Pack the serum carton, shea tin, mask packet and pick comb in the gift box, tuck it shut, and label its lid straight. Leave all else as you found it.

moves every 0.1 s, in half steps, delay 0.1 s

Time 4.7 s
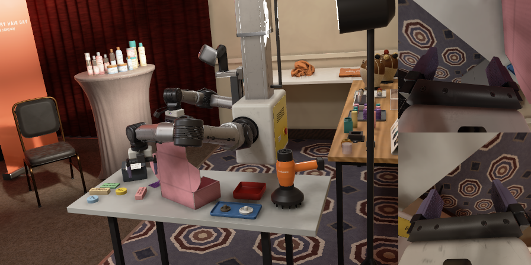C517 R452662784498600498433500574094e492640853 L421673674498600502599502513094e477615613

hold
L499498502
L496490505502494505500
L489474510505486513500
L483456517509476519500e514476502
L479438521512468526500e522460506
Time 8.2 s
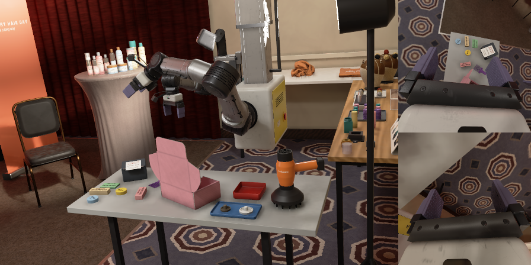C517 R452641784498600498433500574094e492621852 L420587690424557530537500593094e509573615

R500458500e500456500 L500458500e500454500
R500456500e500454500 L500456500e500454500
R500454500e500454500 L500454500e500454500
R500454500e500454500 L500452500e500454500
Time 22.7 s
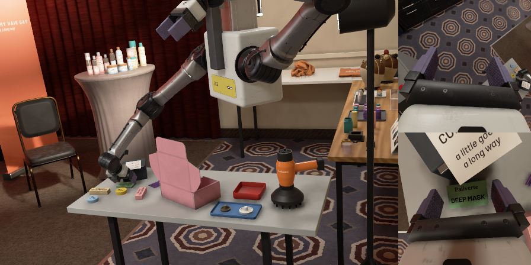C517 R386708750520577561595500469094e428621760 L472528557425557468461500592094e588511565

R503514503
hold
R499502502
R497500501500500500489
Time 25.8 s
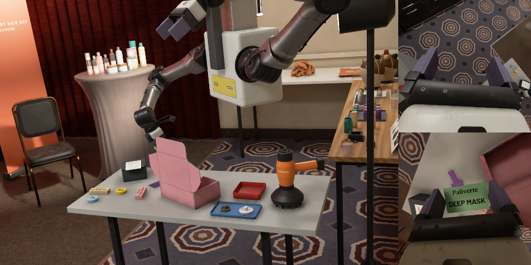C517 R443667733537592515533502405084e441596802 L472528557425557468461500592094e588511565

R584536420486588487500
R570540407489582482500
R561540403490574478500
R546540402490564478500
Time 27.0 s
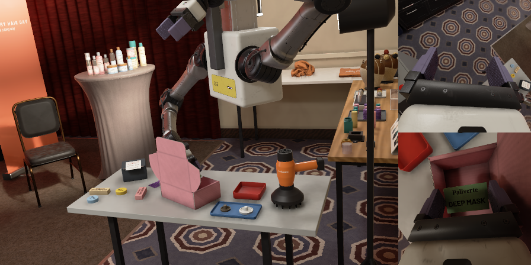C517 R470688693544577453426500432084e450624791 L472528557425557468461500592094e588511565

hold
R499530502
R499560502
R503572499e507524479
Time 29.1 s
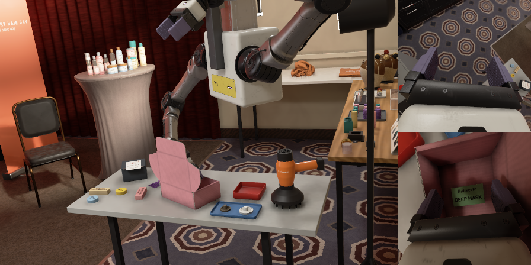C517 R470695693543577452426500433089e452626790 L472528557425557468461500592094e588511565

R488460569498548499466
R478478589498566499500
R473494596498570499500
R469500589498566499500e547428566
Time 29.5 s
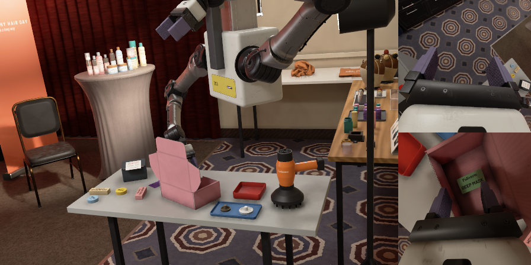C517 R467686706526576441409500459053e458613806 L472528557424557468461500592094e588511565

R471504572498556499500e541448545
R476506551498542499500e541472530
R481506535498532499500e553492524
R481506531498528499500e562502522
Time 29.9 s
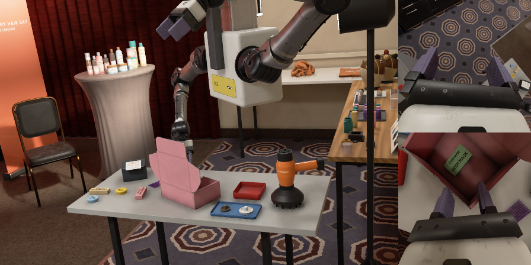C517 R461686721501576435400500499046e468602816 L472528557424557468461500592094e588511565

R481506535500526500500e568504520
R478506538502526501500e571506518
R466510550500538500500e593512514
R448516569499554502500e617520508
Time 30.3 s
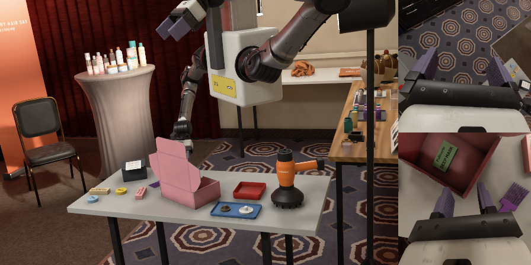C517 R457687728488575435402500518046e481602820 L472528557425557468461500592094e588511565

R441520580499560502500e630534494
R434526580499560502500e633554476
R436532567499556502500e623576454
R444538549499550502500e606590433
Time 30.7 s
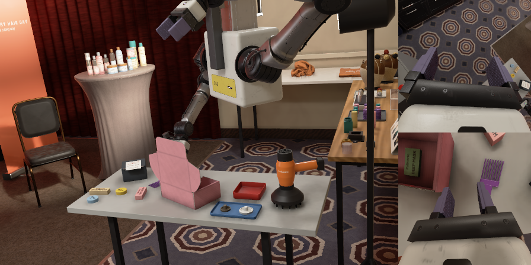C517 R445691744464575444416500555046e505608820 L472528557425557468461500592094e588511565

R456546524500538500500e580594423
R467552500500522500500e547588423
R474552486e522574433
R481544484e507556446
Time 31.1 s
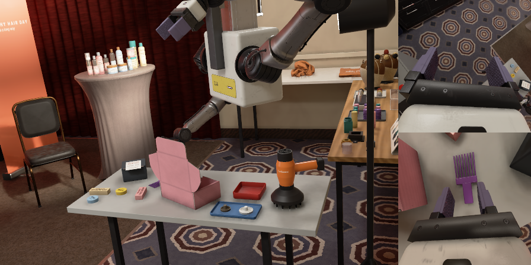C517 R436700751450575456435500576046e522626806 L472528557425557468461500592094e588511565

R488530488
R494514493
hold
hold
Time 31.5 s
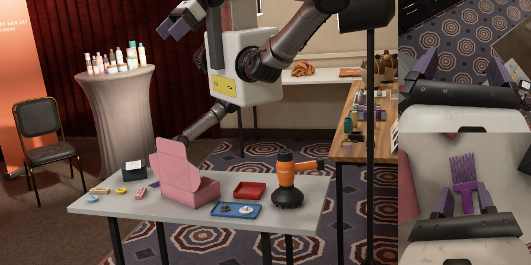C517 R433707748449574456435500576046e522634799 L472528557425557468461500592094e588511565

hold
R496510498e503510488
R494518495e502518481
R494518493e500518480
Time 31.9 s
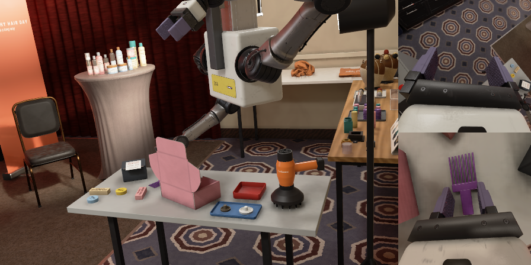C517 R433708748449574457435500576046e522634798 L472528557425557468461500592094e588511565

R496512494e501514483
R498508499
hold
hold
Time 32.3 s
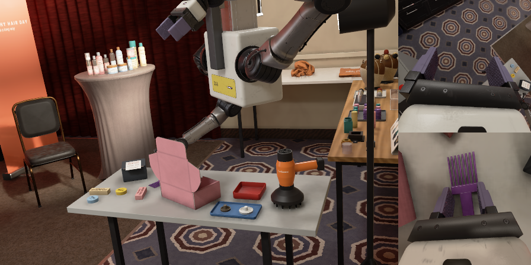C517 R432711747449574456435500576046e522637794 L472528557425557468461500592094e588511565

R498500499500500500476
hold
R500500500
hold
hold
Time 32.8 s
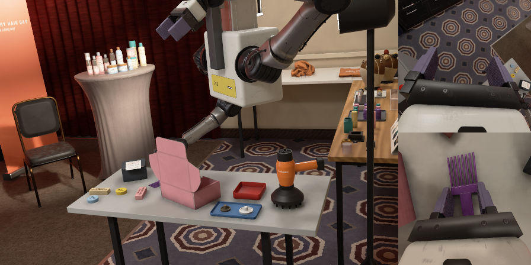C517 R432711747449574456435500576043e522637794 L472528557425557468461500592094e588511565

hold
hold
hold
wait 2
R500474500
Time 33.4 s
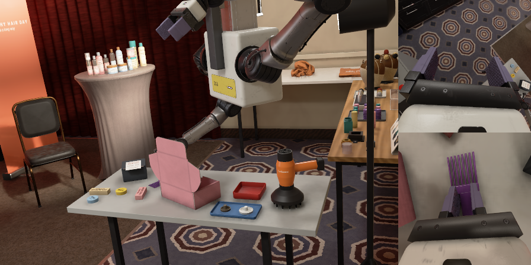C517 R432711747449574456435500576024e522637794 L472528557425557468461500592094e588511565

R501448498500498500500
R512430488500484500500
R523424473500468500500
R536424460500456500500e468440569
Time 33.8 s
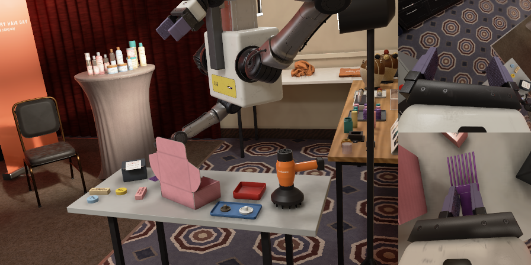C517 R434700745453574453429500571024e524634797 L472528556425557468461500592094e588511565

R548430443500450500500e454438565
R557440429500440500500e435444558
R559452420498432499500
R560470413498424499500
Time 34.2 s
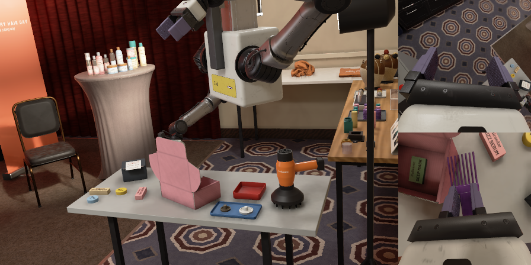C517 R444686733474575439408500539024e515622810 L472528557425557468461500592094e588510565

R561486411498418499500
R558500408498418499500
R554506408500422500500
R549508413500430500500
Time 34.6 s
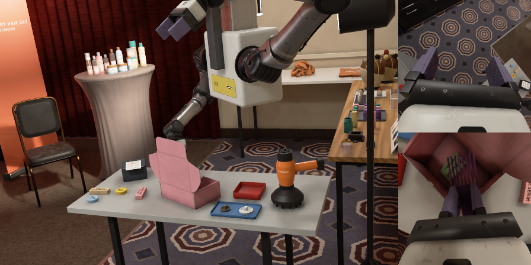C517 R457683714512574434402500483024e495622812 L472528557425557468460500592094e588510565

R546508420498438499500
R538506432498446499500
R531506444500454500500
R521514464500466500500
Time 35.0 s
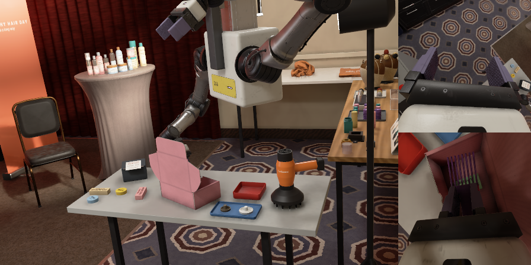C517 R466685699538574445418500443024e483634799 L472528557425557467460500592094e588510566

R512524484500478500500
R504518495
R500508500
hold
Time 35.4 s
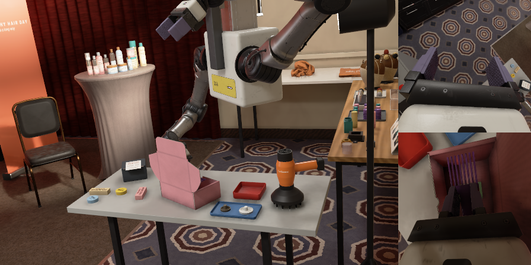C517 R468688695545574451426500432024e479639792 L472528557425557468461500592094e588511565

hold
R500528500
R500556500
R502564501
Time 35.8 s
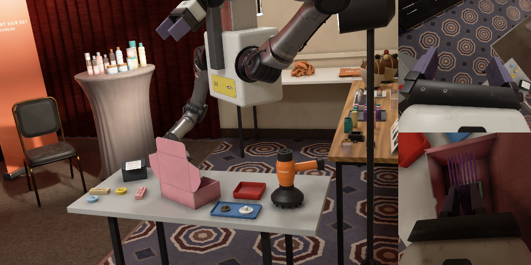C517 R468692695545574451426500433024e479640791 L472528557425557468461500592094e588511565

R500558500
R497548501
R498540499
R500528500
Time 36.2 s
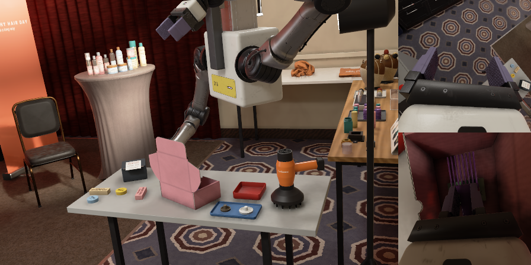C517 R468704695545574450426500433024e481643788 L472528557425557468461500592094e588511565

R500520500500500500512
hold
hold
hold
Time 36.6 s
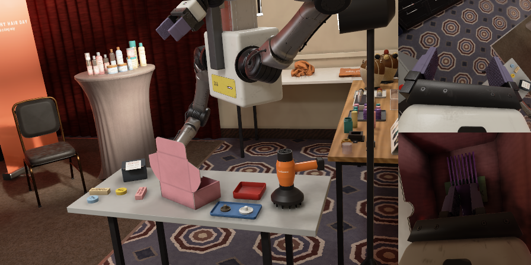C517 R468707695545574450426500433024e482644786 L472528557425557468461500592094e588511565

R500500500
hold
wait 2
R500474500
R500448500500500500521
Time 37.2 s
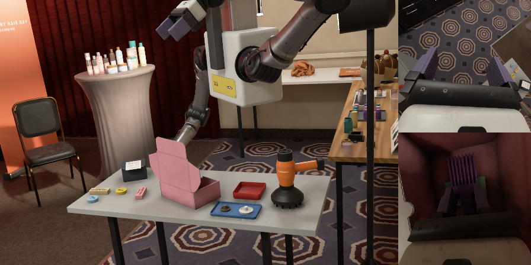C517 R468707695545574450426500433036e482644786 L472528557425557468461500592094e588511565

R499438502
R497442505
R488448521
R476456542499504497500
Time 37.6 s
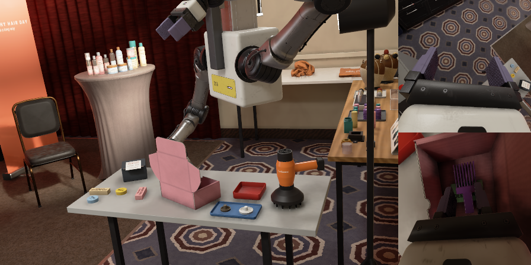C517 R468696696545574450426500433042e480641790 L472528557425557468461500592094e588511565

R460462563497516497500
R446468574495526496500
R435476578494532495500
R425486576491534496500
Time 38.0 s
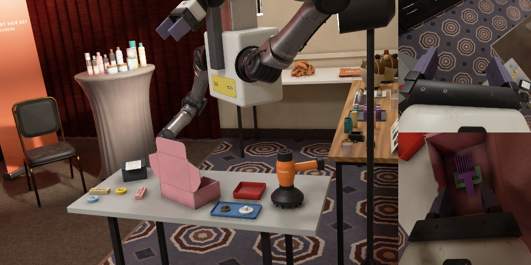C517 R460687707541573445420500440057e479631801 L472528557425557468461500592094e588511565

R417496569491536496500
R411502562491540496500
R402510549488542497500
R398516534488544497500
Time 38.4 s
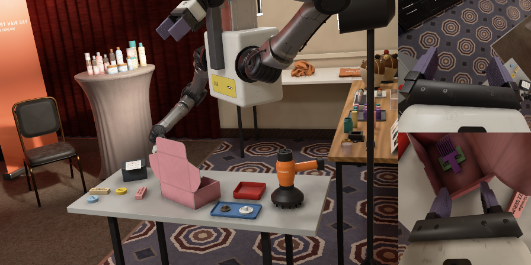C517 R443686722527567431407500464057e480621810 L472528557425557468461500592094e588511565

R393520512487544499500
R391524491489544499500
R403530471491540500500
R422536455491532500500
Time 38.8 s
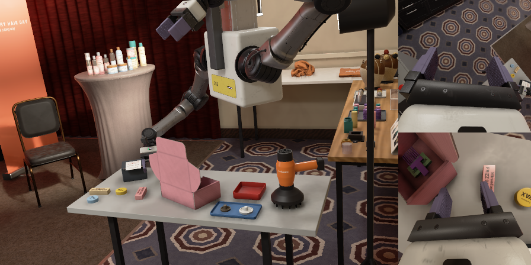C517 R421689726504560420400500495057e481628804 L472528557425557468461500592094e588511565

R452544451496520500500
R476548456
R492544465
R497534474
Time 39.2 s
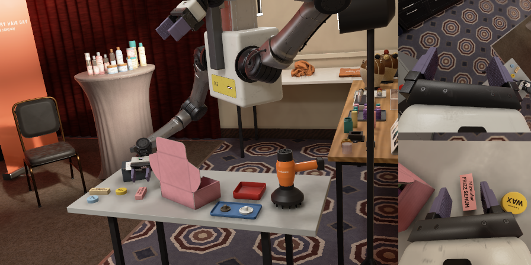C517 R409698718492557419401500511057e478638793 L472528557425557468460500592094e588511565

R500518487
hold
hold
R500500500
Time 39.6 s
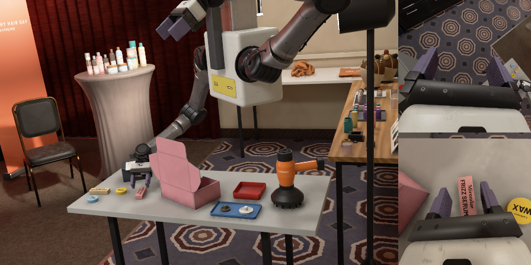C517 R408703714491558419401500511057e477641788 L472528557425557468461500592094e588511565

R501504498
R499512493
R500520487
R499524484
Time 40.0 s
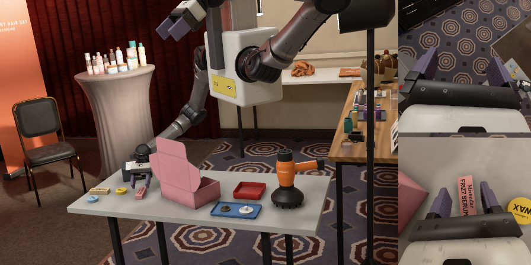C517 R408704714491558419401500511057e477642787 L472528557425557468461500592094e588511565

R499524484
R499518488
R499512493
R499506497
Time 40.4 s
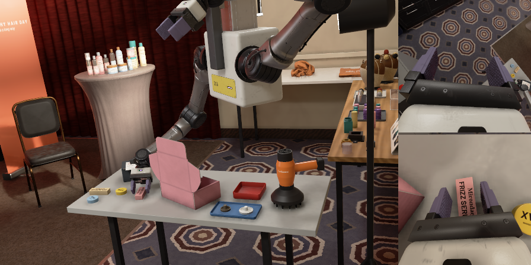C517 R408708711492558419401500510057e476645783 L472528557425557468461500592094e588511565

hold
hold
R500500500500500500475
hold
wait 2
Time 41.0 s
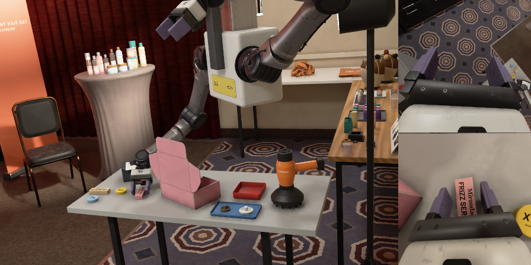C517 R408709710491558419401500510057e476645782 L472528557425557468461500592094e588511565

hold
hold
hold
hold
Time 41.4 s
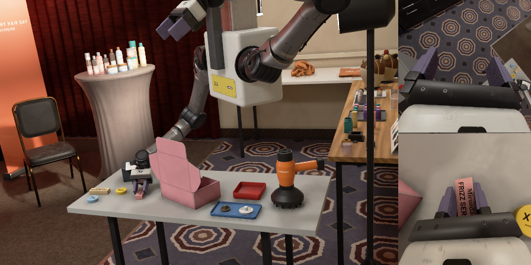C517 R408709710491558419401500510034e476645782 L472528557425557468461500592094e588511565

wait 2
R500480513
R505460527500498500500
R515454538500486500500
R532460541498472499500
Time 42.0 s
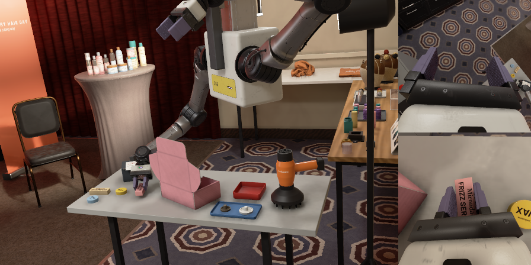C517 R409704714493558419400500509034e477643786 L472528557425557468461500592094e588511565

R556460546498458499500
R578460554500448500500
R595454553500442500500
R602448541500436500500
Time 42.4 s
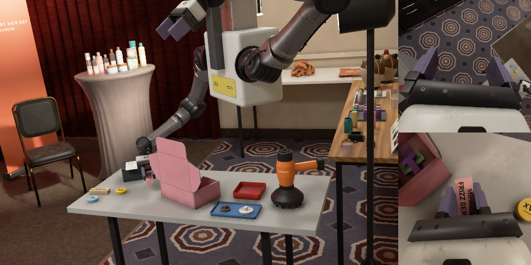C517 R422695724518558420403500477034e477635796 L472528557425557468461500592094e588511565

R605444516498436499500
R603446493498440499500
R597452461500456500500
R589462438500472500500
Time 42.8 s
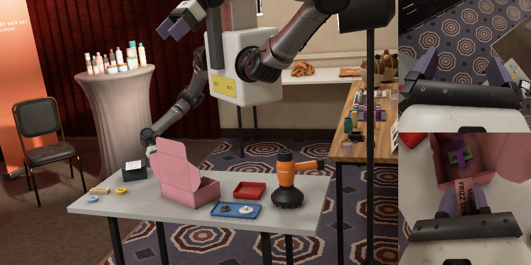C517 R443684726550558435421500439034e476625805 L472528557425557468461500592094e588511565

R577476419
R568488410
R563498408
R558506414
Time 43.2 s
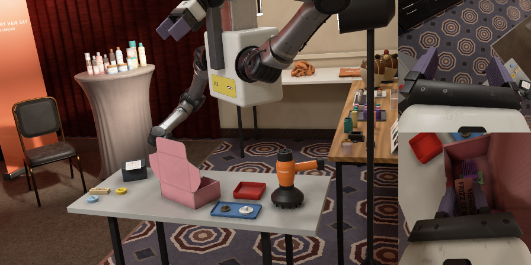C517 R459680709555558440426500432034e477628803 L472528557425557468461500592094e588511565

R550514426
R541518440
R527528462
R514532480
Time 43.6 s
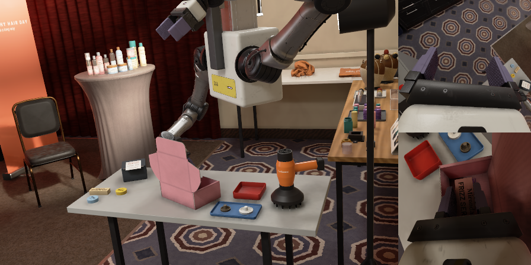C517 R469683694555557439426500432034e480638794 L472528557425557468460500592094e588511565

R505522494
R501508498500498500500
hold
hold
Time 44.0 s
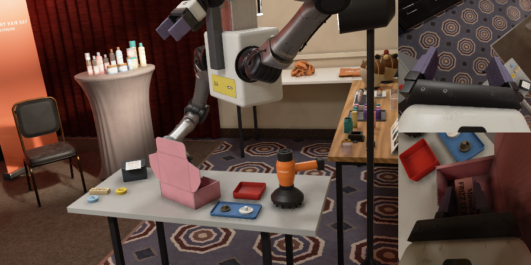C517 R470687693556557440427500432034e481641791 L472528557425557468461500592094e588511565

R499526502
R499552502
R500558500
R500552500
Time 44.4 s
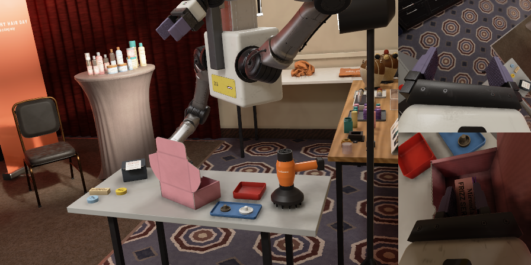C517 R470694693556557440427500432034e482642789 L472528557425557468461500592094e588511565

R500544500
R500534500
R500524500
R500518500500500500512
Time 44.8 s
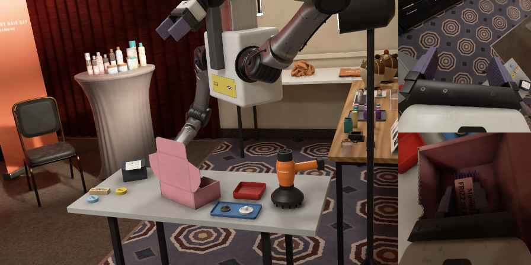C517 R470702693556557440427500432034e483645786 L472528557425557468461500592094e588511565

hold
hold
R499500502
hold
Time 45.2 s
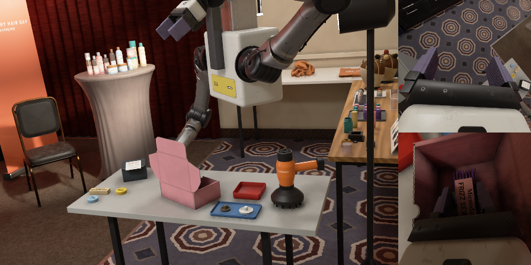C517 R470704693556557440427500432046e483645785 L472528557425557468461500592094e588511565

hold
hold
R500474500
R500448500500500500531
R498440504
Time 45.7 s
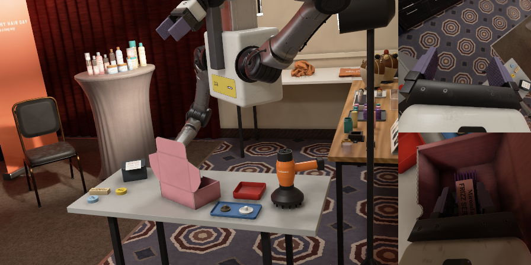C517 R470700693556557440427500432046e483645786 L472528556425557468461500592094e588511565

R493444510500502500500
R482452529502510501500e503472537
R466460550504518502500
R451470572504524502500
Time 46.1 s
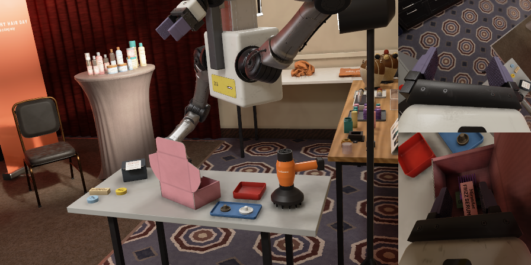C517 R467689697552558438424500435058e482640792 L472528556425557468461500592094e588511565

R440478582505528504500
R431486583505532504500
R424492577505534503500
R416500571507538503500
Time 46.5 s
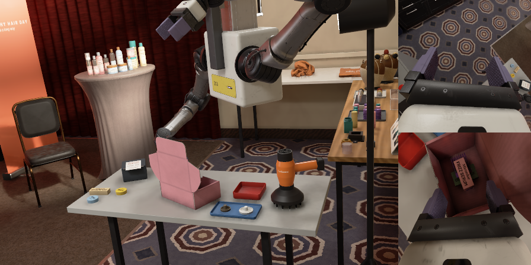C517 R454685714537562430412500453077e484628805 L472528557425557468461500592094e588511565

R407504563509540504500
R400510548510542502500
R394512534508544502500
R388514518508544502500
